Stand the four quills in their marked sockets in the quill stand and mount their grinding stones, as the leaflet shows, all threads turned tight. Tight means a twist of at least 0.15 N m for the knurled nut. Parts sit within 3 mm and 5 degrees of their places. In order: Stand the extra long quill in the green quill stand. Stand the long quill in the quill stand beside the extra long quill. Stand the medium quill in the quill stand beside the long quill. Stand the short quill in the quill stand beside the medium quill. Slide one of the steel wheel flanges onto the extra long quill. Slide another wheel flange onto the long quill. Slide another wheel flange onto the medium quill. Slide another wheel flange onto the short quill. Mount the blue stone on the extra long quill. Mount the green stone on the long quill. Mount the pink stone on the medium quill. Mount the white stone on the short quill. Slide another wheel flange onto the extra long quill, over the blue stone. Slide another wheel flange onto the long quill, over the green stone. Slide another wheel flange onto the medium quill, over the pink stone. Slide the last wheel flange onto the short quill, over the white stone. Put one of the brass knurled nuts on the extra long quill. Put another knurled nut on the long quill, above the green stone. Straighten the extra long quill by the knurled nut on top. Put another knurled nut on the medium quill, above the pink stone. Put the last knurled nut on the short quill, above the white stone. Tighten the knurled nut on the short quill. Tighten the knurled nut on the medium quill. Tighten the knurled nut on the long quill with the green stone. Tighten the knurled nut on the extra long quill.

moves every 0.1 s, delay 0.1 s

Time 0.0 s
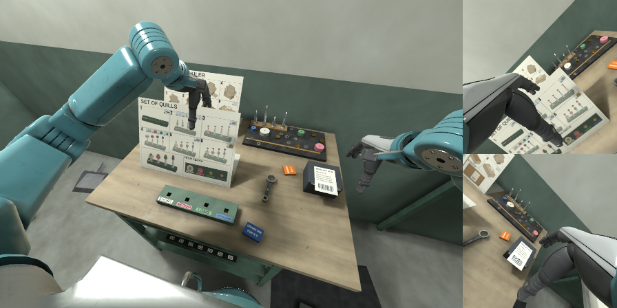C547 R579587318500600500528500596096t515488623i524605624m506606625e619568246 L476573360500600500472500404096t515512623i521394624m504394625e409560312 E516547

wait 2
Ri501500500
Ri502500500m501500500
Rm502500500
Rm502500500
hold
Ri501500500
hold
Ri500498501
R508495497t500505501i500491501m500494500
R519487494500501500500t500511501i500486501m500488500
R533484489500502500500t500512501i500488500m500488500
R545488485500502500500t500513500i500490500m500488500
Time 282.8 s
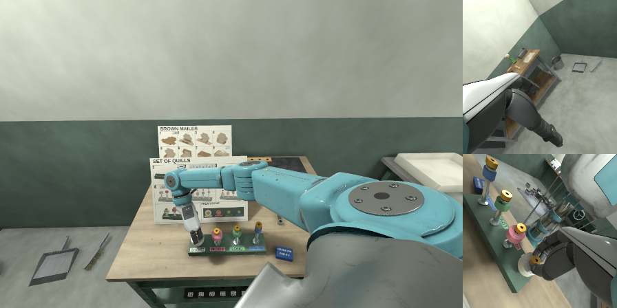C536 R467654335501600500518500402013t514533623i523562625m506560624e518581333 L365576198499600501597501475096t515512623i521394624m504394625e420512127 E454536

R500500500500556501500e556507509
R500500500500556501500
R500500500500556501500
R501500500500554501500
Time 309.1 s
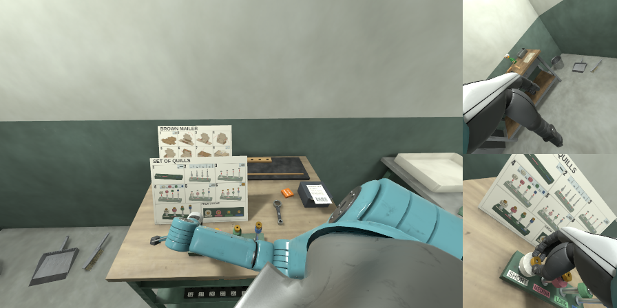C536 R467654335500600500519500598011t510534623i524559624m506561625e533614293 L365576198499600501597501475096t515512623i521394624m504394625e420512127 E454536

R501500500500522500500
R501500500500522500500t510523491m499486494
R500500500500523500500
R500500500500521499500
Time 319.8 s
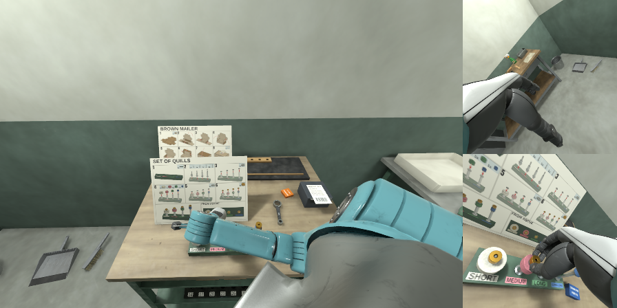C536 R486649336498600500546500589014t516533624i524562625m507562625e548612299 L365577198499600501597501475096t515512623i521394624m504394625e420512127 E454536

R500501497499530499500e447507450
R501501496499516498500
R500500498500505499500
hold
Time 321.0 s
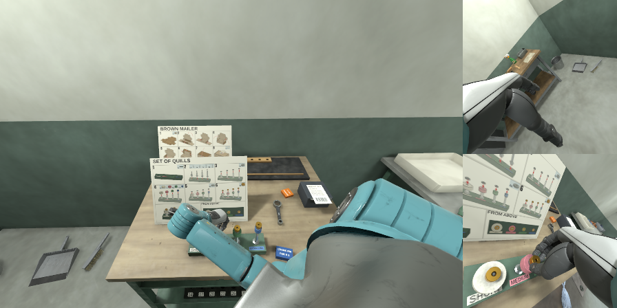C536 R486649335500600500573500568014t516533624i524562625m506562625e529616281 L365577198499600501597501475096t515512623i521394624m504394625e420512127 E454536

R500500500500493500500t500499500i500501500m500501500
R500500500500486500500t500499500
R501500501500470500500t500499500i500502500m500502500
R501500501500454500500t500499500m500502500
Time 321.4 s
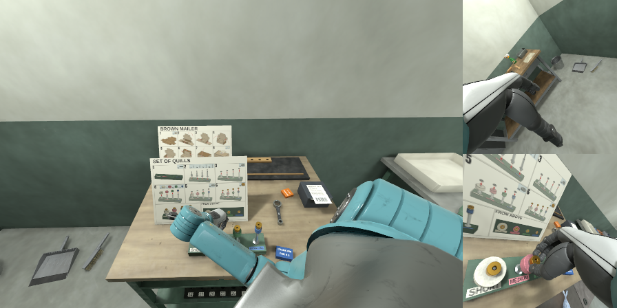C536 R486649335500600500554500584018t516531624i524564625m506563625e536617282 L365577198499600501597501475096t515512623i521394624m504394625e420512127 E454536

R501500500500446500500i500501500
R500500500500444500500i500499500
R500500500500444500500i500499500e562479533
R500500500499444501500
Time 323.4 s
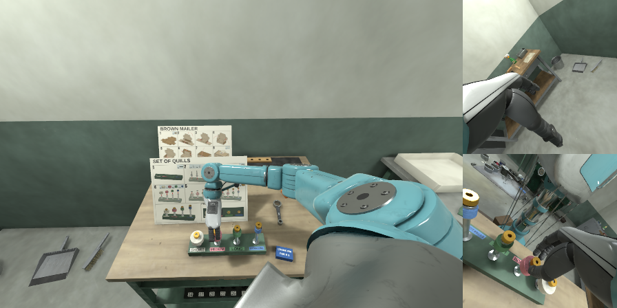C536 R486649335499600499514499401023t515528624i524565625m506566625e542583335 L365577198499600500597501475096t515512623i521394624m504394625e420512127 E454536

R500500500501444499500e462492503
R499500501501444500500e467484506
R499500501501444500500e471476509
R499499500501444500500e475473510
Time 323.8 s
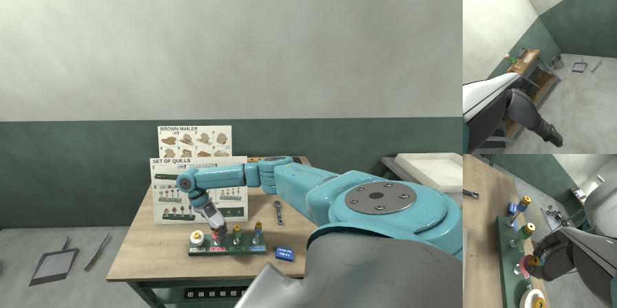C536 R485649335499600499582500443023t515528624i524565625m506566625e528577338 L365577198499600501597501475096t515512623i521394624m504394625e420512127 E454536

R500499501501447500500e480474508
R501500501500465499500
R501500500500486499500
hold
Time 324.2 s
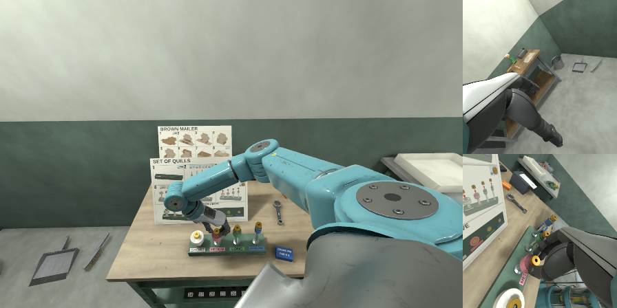C536 R486649335500600499600500492023t515528624i524565625m506566625e522571340 L365577198499600501597501475096t515512623i521394624m504394625e420512127 E454536

hold
hold
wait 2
R501501501
hold
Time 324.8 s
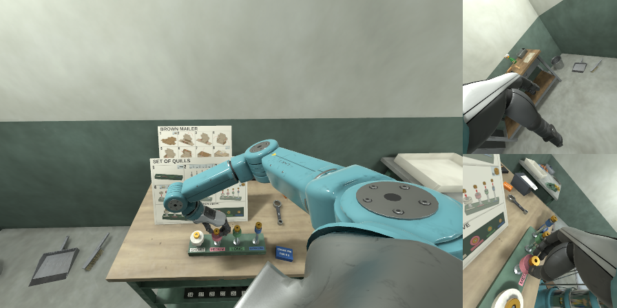C536 R486649335500600500600500492023t515528624i524565625m506566625e522571340 L365577198499600501597501475096t515512623i521394624m504394625e420512127 E454536

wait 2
R500500500500501500500t500505500i500495500m500495500
hold
R500500500500502500500t500502500i500499500m500498500
R500500500500507500500t501505498i499499499m500500499
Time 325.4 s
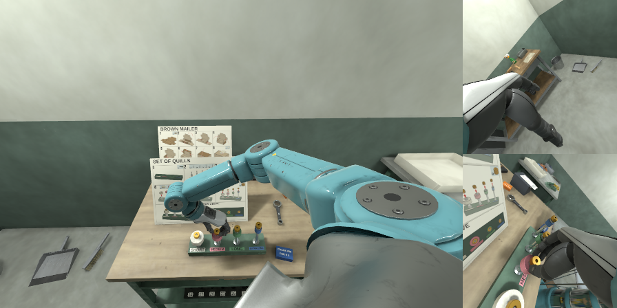C536 R486649335500600500600500491017t515530625i524562626m506562625e523571340 L365577198499600501597501475096t515512623i521394624m504394625e420512127 E454536

R500500500500524500500t501511496i499496498m500497498
R500500499500542500500t502516495i499493498m499494497e508503501
R500500500500551500500t502515495i499493498m499493497
R500500500500552500500i498492497m500492497
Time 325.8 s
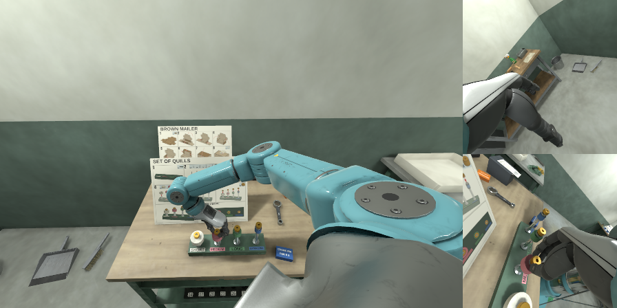C536 R486649335500600500587500450013t514534623i524562625m506562624e526572340 L365577198499600501597501475096t515512623i521394624m504394625e420512127 E454536

R500499500500552500500t502514495i498491497
R500499500500552500500e532500504
R501500500500552500500
R500500500500552501500
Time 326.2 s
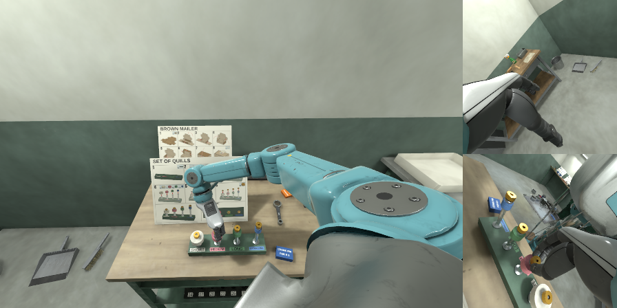C536 R486649335500600500527500404013t514534623i524561625m506562624e539573341 L365576198499600501597501475096t515512623i521394624m504394625e420512127 E454536

R500500500500552501500
R501500500500552500500e545492497
R501500500500552500500
R500500500500551501500t504515495
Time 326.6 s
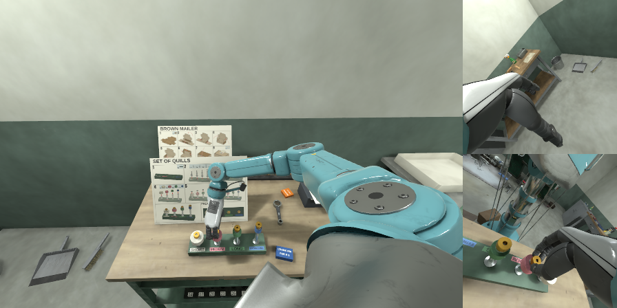C536 R486649336501600500452501412013t514534623i524561625m507562624e557571340 L365576198499600501597501475096t515512623i521394624m504394625e420512127 E454536

R500500500500547501500
R501500499500542501500
R501500499500538501500
R500500498500534500500
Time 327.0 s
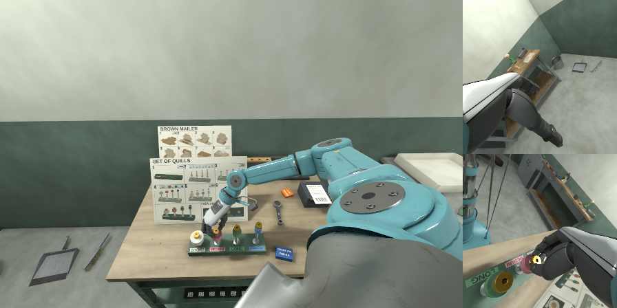C536 R486650336501600500408501461013t514534623i524561625m507562624e569566338 L365577198499600501597501475096t515512623i521394624m504394625e420512127 E454536

R500500498500531500500e515503492
R499500498500531500500e515514487
R500500498500535500500e516523481
R500500499500539500500
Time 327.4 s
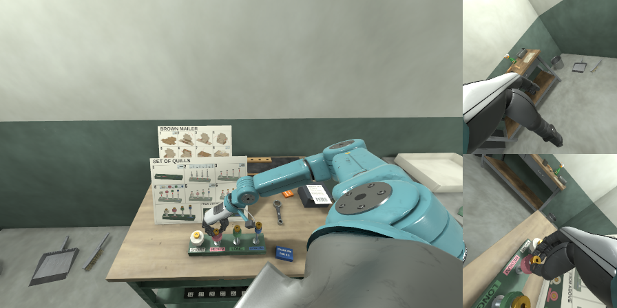C536 R486649335501600500400501507013t514534623i524561625m506562624e575571333 L365577198499600501597501475096t515512623i521394624m504394625e420512127 E454536

R500500500500544500500e506533477
R499500501500549500500
R500499501500546500500
R500499501501534500500
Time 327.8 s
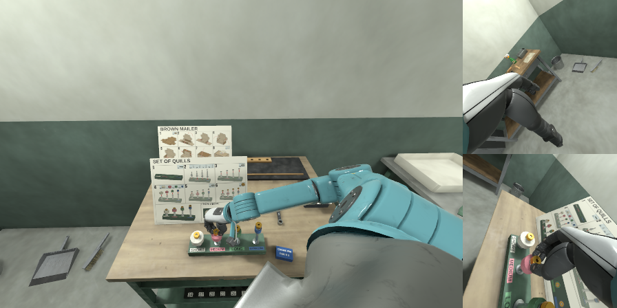C536 R486650335500600499425501566013t514534623i524561625m507562624e575586323 L365577198499600501597501475096t515512623i521394624m504394625e420512127 E454536

R500499500501523500500
R500500500500518499500
R500500499500517499500
R500500499500518499500
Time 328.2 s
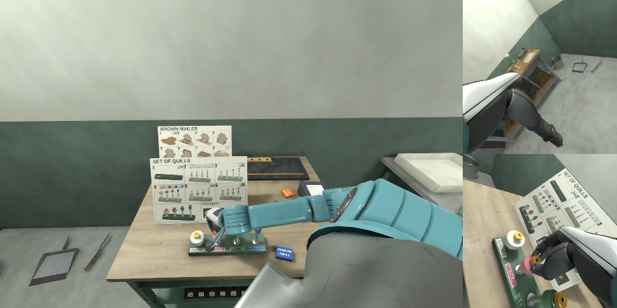C536 R486650335500600499452500588013t514534623i524561625m507562624e571594318 L365577198499600501597501475096t515512623i521394624m504394625e420512127 E454536

R500500500500524500500e481520489
R499500500500537500500t504515495
R499500500500548499500
R499499499500552499500e450529474
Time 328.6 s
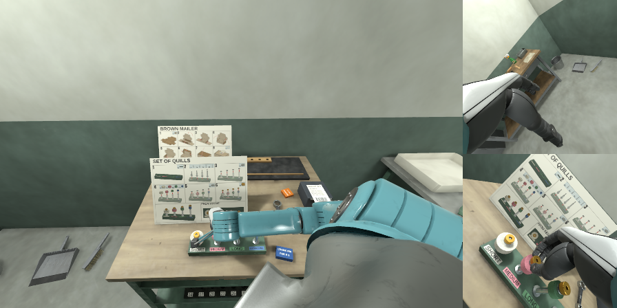C536 R486649335499600499494501600013t514534623i524561625m507562624e559605310 L365576198499600501597501475096t515512623i521394624m504394625e420512127 E454536

R498498500501548500500e449527463
R498498501501539500500e448529440
R501500499500533499500e446523432
R503501498499529498500e448510444
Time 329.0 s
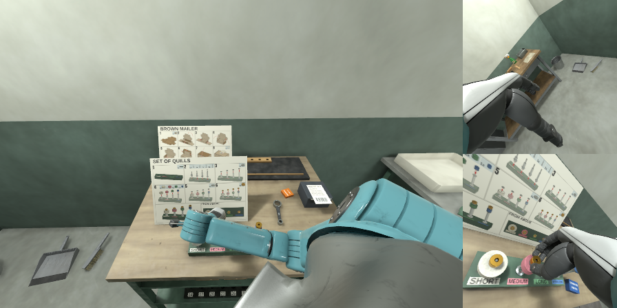C536 R485649336498600500551501586013t515534623i524561625m507561624e543614296 L365577198499600500597501475096t515512623i521394624m504394625e420512126 E454536

R501501498500519498500
Re487500488
hold
R500500500
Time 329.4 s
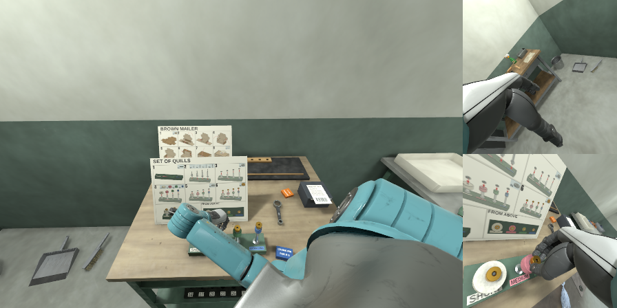C536 R486649335500600500573500568013t515534623i524561625m507561624e528616281 L365577198499600501597501475096t515512623i521394624m504394625e420512127 E454536

R500500500t503512497i498493498m499494498
R500500500500499500500t501504499i499497499m500498499
R500500500500498500500t500499500i500501500m500501500
R500499500500493500500
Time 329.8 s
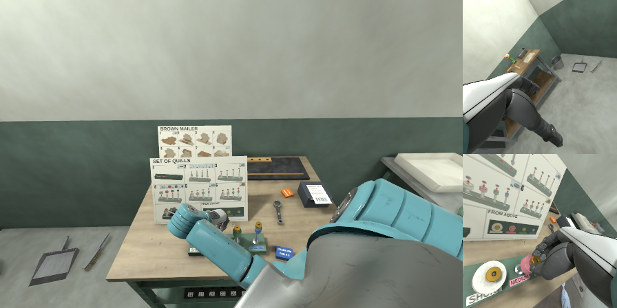C536 R486649335500600500572500569014t515532624i524561625m506561625e529616281 L365577198499600501597501475096t515512623i521394624m504394625e420512127 E454536

R500499500500487500500t500499500i500502500m500502500
R500500500500471500500
R501500501500455501500e551500511
R501500500500447501500
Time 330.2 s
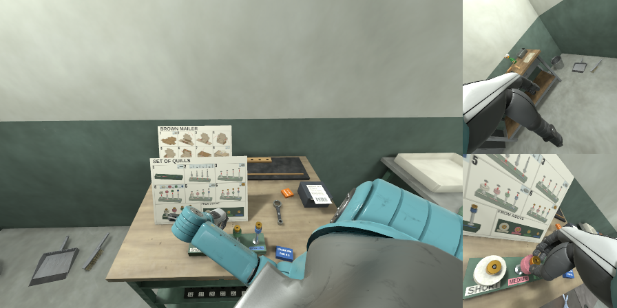C536 R486649335500600500548500588018t515531624i524564625m506564625e542617283 L365577198499600501597501475096t515512623i521394624m504394625e420512127 E454536

R501500500500444500500t500500499
R500500500500444500500e562479532
R499500500499444500500
R500500500499444501500
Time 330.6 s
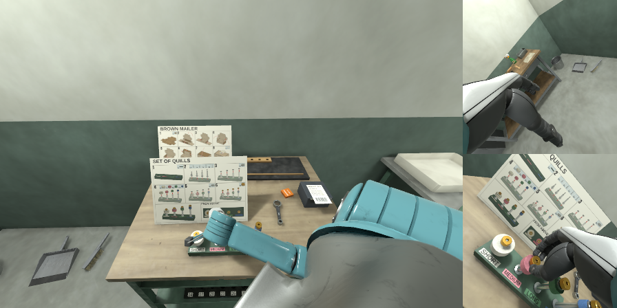C536 R486649336501600500469500595019t515530623i524564625m506564625e566609296 L365577198499600501597501475096t515512623i521394624m504394625e420512127 E454536

R500500500499444501500
R500499499499443501500
R500499499499444501500
R500499501499449501500
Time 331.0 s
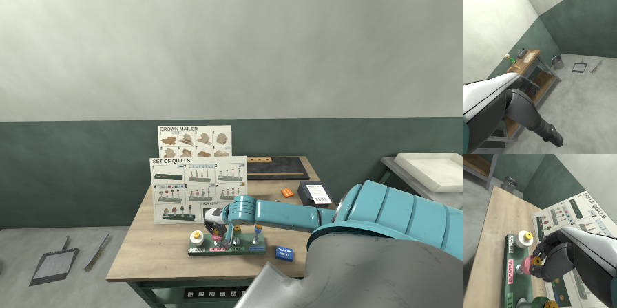C536 R486650335501600500409501541019t515530623i524564625m506564625e579589317 L365577198499600501597501475096t515512623i521394624m504394625e420512127 E454536

R500499503499455501500e490457543
R501499503499458501500m501499500e484468534
R501499504500459501500t499501501
R500499502499459501500
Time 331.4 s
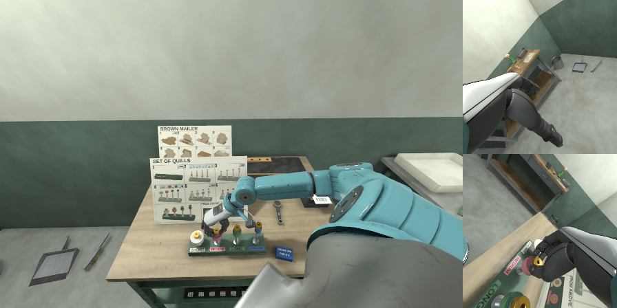C536 R486649335501600501403501476019t515530623i524564625m507564625e573576331 L365577198499600501597501475096t515512623i521394624m504394625e420512127 E454536

R499499501499455500500t500501500
R499499500500449500500m499500500
R499500500500445500500
R499500500500444500500
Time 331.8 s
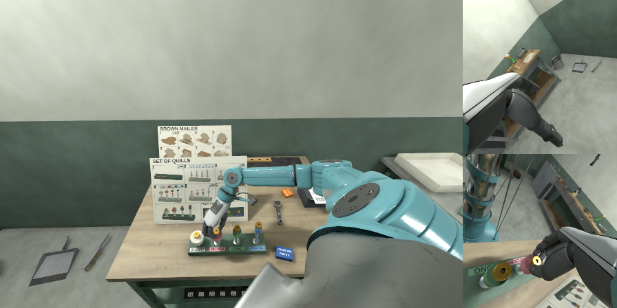C536 R486649335499600501441500420018t515531624i524564625m507564625e559581334 L365576198499600501597501475096t515512623i521394624m504394625e420512127 E454536

R499499500500444499500
R499499500500444499500
R499499501501444499500e454496504
R500500501501444499500t499501500
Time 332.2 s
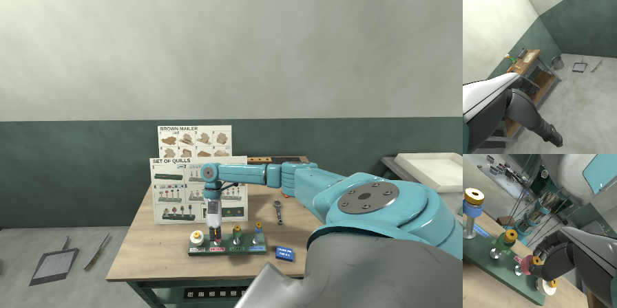C536 R486649335499600499518499402018t516531624i524564625m506564625e539582336 L365576198499600500597501475096t515512623i521394624m504394625e420512127 E454536

R500500500501444499500e465489503
R499500500501444499500e469481506
R499499501501444500500e474475509
R500499501501444500500e479474509
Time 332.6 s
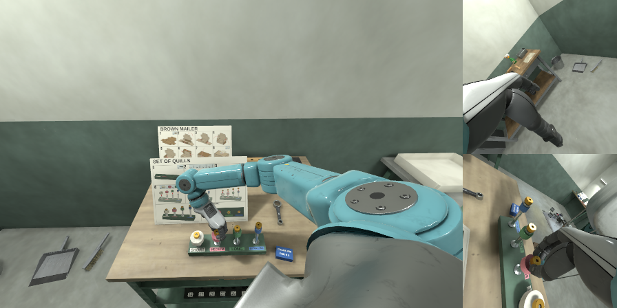C536 R486650335499600499585500447018t515531624i524564625m506564625e526576338 L365577198499600501597501475096t515512623i521394624m504394625e420512127 E454536

R501499500501458499500e486481506
R501500500500481499500
hold
hold
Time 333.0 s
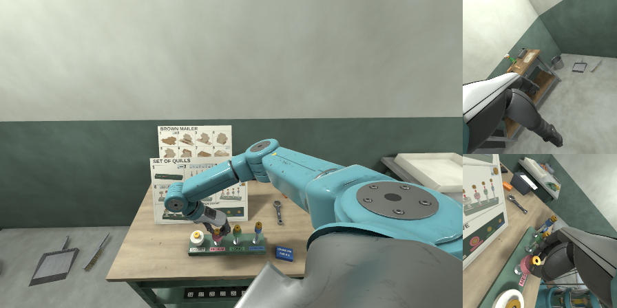C536 R486649335500600500600500492018t515531624i524564625m506564625e523570340 L365577198499600501597501475096t515512623i521394624m504394625e420512127 E454536

Rt500499500
Rm500501500
R500500500500501500500t501505499i499497499m500497499
R500500500500503500500t502513497i499494499m500494498
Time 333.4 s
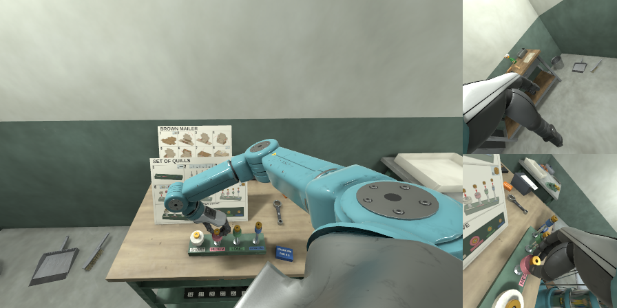C536 R486649335500600500600500492019t515530624i524564625m506564625e523571340 L365576198499600501597501475096t515512623i521394624m504394625e420512127 E454536

R500500500500507500500t502517495i499492498m500492497
R500500500500524500500t501512496i499493498m500495498
R500500500500542500500t501512496i499492497m500494498
R500500500500551500500e514503502
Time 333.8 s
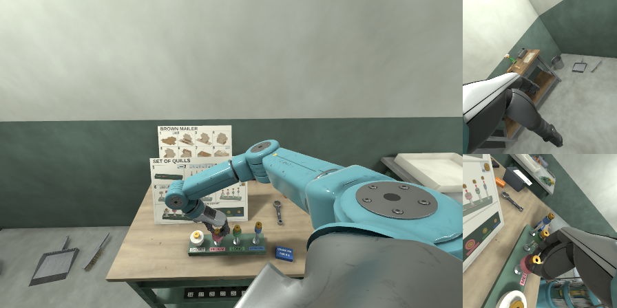C536 R486649335500600500595500467013t515534623i524563625m506562624e524572340 L365577198499600501597501475096t515512623i521394624m504394625e420512127 E454536

R500500500500552500500t502514496i498492498
R500500500500552500500t503515495m499494498
R501500500500552500500
R501500501500552500500i499491497
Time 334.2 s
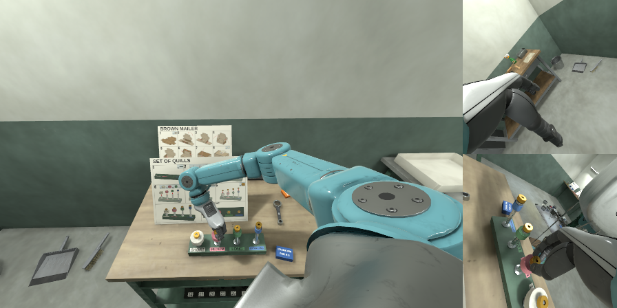C536 R486649335500600500553500415013t514534623i524562625m506561624e531573340 L365576198499600501597501475096t515512623i521394624m504394625e420512127 E454536

R500500500500552501500e541497501
R500500500500552501500
R500500500500552500500
R500500500500552500500
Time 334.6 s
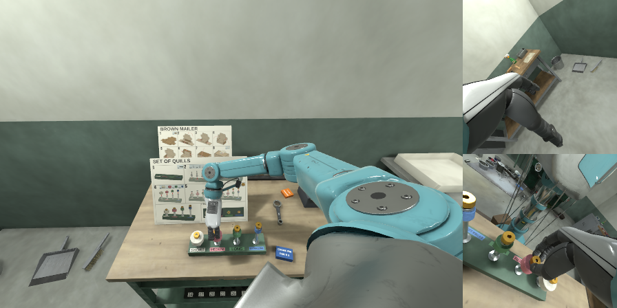C536 R486650335500600500470500405013t515534623i524562625m506561624e553572340 L365577198499600501597501475096t515512623i521394624m504394625e420512127 E454536

R500500500500551501500e541487495
R501500499500547501500
R501500499500542501500
R500500499500538501500
